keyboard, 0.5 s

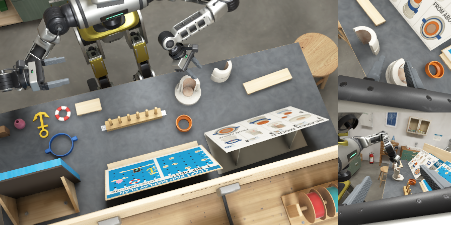R -335 1320 591, 96 7 27, 27 -38 -88, 110. L 172 1506 679, 62 73 -29, -43 1 -90, 45. Base. Camera 1662, 4 95 31, 100 -4 0

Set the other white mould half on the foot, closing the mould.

L> d43 r16 w23 e21 z3
